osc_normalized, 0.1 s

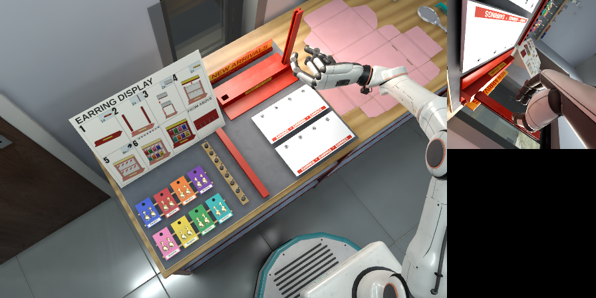R 794 -228 178, 99 9 -4, -9 99 -7, 33, tips 22 40 177, 34 94 178, 9 94 178, -14 59 82, -31 58 75. Base. Camera 340 356 1096, 31 -19 -93, -52 -86 0

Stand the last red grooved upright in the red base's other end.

[-0.049, 0.050, -0.007, -0.075, 0.030, 0.125, 0.31, 0.000, 0.000, 0.000, 0.000, 0.000, 0.000, 0.000, 0.000, 0.000, 0.000, 0.000, 0.000, 0.000, -0.008, 0.033, 0.000, 0.000, 0.000]
